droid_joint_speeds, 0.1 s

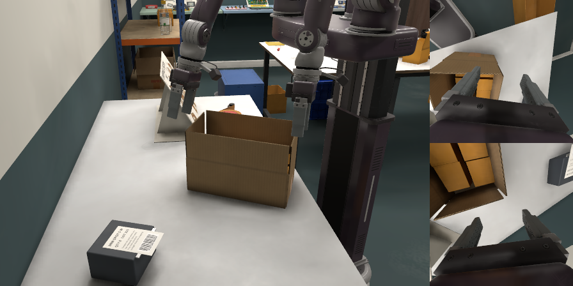R joints -23 46 40 58 -12 21 79, 547 -4 1004, 27 3 -96, 69 69 21, 88. L joints 6 -15 94 88 -66 9 13, 310 247 1004, 15 15 -98, 69 69 21, 88. Torso joints 906. Base. Camera 892 973 1397, -38 -82 -43, -91 42 -1

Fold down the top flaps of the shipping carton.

[0.00, -0.02, 0.02, 0.01, -0.02, -0.01, 0.02, 0.07, 0.00, -0.30, 0.28, -0.07, -0.13, 0.00, 0.19, 0.07, 0.001, 0.000, 0.000, 0.00]
